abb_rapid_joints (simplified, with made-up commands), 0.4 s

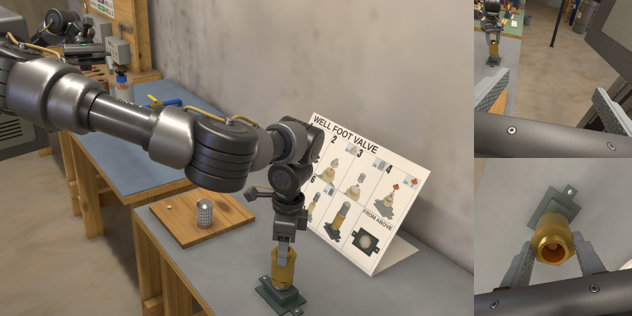R joints 69 63 -84 80 -76 -7 157, 474 -538 915, 0 0 -100, 78 62 0, 50. L joints 41 43 -24 125 -68 37 -116, 358 118 1190, -34 -92 -22, -94 34 4, 110. Torso joints 846. Camera -145 -1073 1601, 58 66 -48, 75 -66 2
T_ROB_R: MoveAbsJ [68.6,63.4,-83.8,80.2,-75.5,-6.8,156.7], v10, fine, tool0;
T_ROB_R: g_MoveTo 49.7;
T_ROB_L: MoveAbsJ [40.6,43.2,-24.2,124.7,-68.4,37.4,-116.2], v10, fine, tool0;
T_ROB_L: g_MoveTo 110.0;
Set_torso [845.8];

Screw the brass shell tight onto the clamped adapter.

T_ROB_R: MoveAbsJ [69.0,63.4,-84.7,80.7,-75.1,-7.1,157.9], v10, fine, tool0;
T_ROB_R: g_MoveTo 66.7;
T_ROB_L: MoveAbsJ [40.6,43.2,-24.3,124.6,-68.5,37.4,-116.3], v10, fine, tool0;
